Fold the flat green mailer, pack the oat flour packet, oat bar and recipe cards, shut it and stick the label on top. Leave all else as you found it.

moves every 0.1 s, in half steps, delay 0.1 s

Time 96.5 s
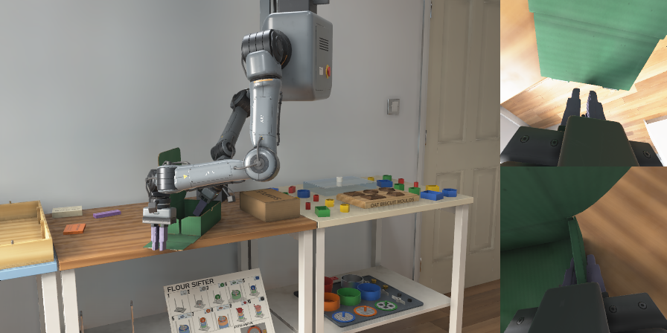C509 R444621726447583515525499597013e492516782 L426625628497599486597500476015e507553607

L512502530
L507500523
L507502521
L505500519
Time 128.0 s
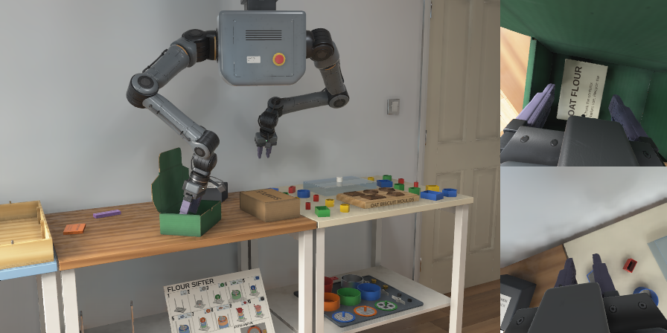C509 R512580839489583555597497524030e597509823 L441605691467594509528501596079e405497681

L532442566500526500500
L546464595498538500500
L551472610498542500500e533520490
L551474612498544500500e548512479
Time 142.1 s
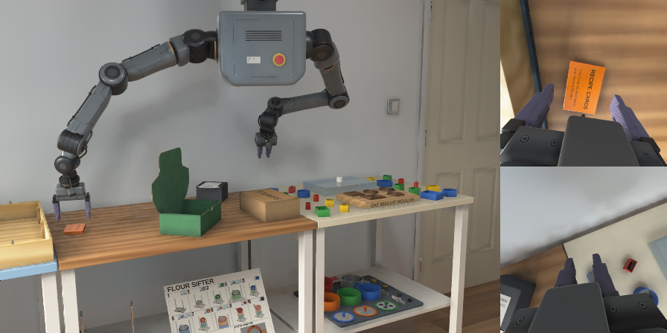C509 R512580839489583555597497524030e597510823 L336614690496598521598500522094e374489711

hold
L502526500
L502550502500500500489
L504548502
L498530500e533544492
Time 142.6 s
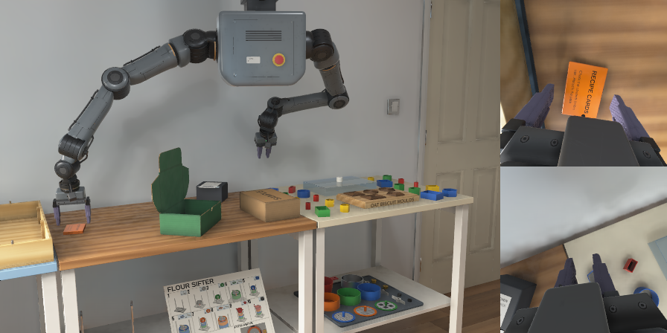C509 R513580839489583555597497524030e597510822 L337621690496598521597499522094e380497708

L496512500e516524499
Le504506502
hold
L498500500500500500483
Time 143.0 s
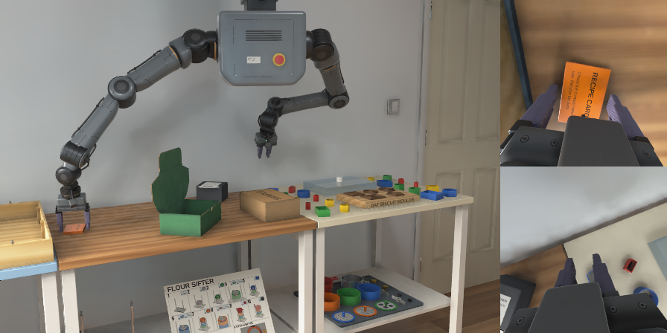C509 R512580839489583555597497524030e597510823 L337623690496598521598500522083e382501708

hold
hold
hold
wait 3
L500454500
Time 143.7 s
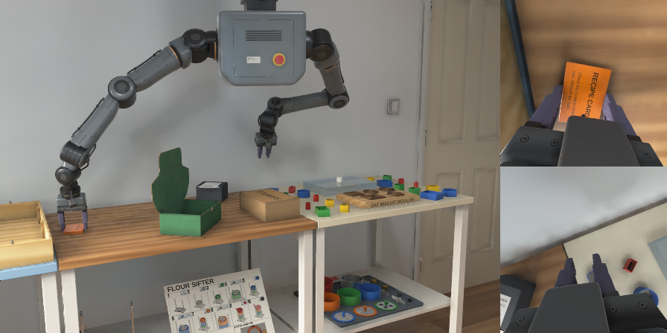C509 R513580839489583555597497524030e597510823 L337623690496598521597499522068e383501708

L502408498
L503394488
L526416478500496500500
L557450456500484500500
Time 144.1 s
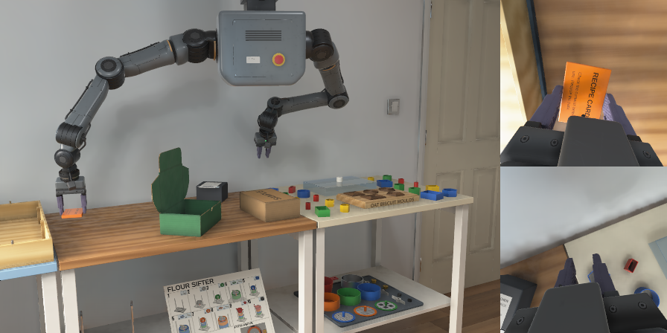C509 R512580839489583555597497524030e597510823 L341603687494598520597501525068e370480715

L576476437500476500500
L591490426500474498500e512512477
L593496424500474498500e518522471
L593498424502472500500
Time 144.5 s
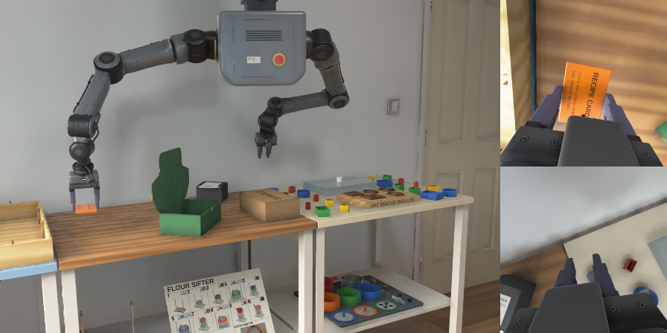C509 R512580839489583555597497524030e597510823 L360601671491598519590500544068e371480711

L596496418500472500500
L596496420500472500500
L593498422500472500500
L596498420500474500500
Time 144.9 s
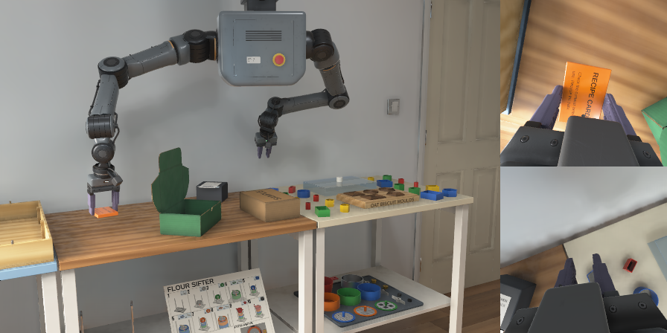C509 R512580839489583555597497524030e597510823 L382600653487598516578500563068e380485699

L595498422500474500500
L597498430500474500500
L602496441500472500500e559520450
L609498455500472500500
